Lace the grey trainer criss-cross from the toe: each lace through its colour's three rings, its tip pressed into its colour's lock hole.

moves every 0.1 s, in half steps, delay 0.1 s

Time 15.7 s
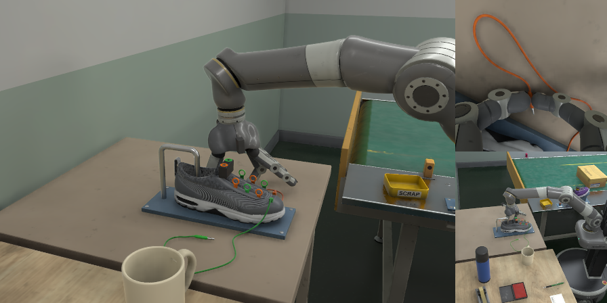C522 R507611466509600503596491527000t500487658i530625657m500509661r470625657e579532405

Rt500501499i500498502m500496497r500498501
Rt500503497i500494505m500492494r500495505
Rt500506496i500493506m500490493r500493506
Ri500492506r500492506
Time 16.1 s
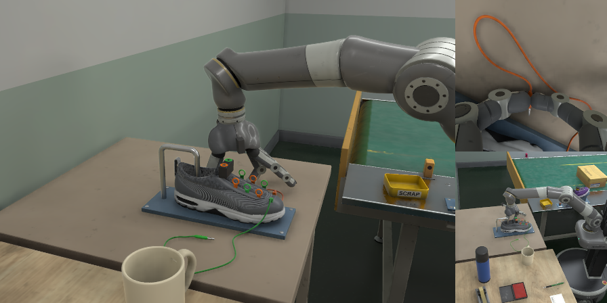C522 R507612466509600503596491527000t500487657i530620661m500508660r470621660e579532405

Ri500492506m500489494r500492506
Ri500492506r500492506
Ri500492505r500492505
Ri500492505r500492505
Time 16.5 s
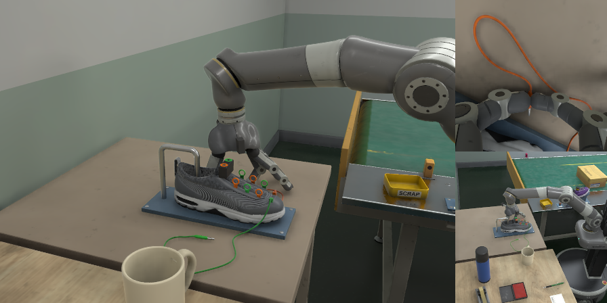C522 R507611466509600503596491527000t500487657i530611668m500508660r470611667e579532405

R508498504500496500500i500492505r500492505
R515492507500492500500i500492505r500492505
R528488515500486500500t500507496i500492505r500492505
R540490519500480500500
